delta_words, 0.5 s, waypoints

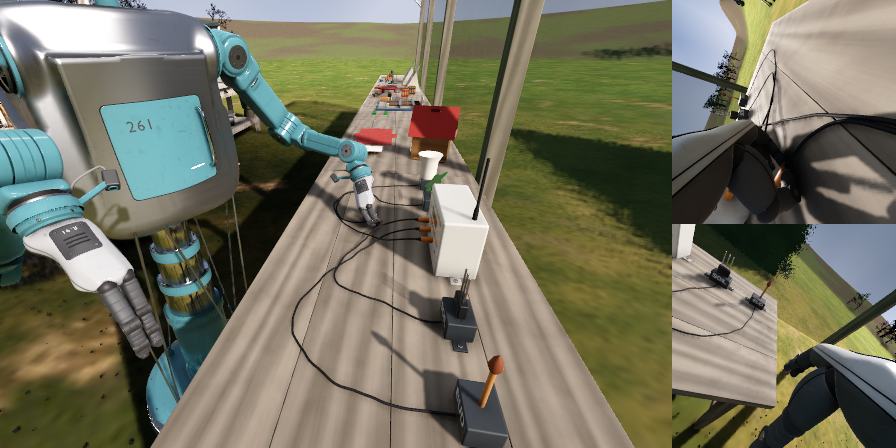R -271 297 284, 0 100 0, 80 0 -60, 96, tips 15 -12 123, 21 106 124, 4 106 125. L 107 451 793, 41 91 -2, 4 0 100, 3, tips 18 -33 106, 18 -57 108, 7 -44 73. Base. Camera 450, -1 49 87, 100 1 0

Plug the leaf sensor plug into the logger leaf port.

R right 0 L right 1 up 7 near 1 close 3t501490495i502511494m500500494 B500500500
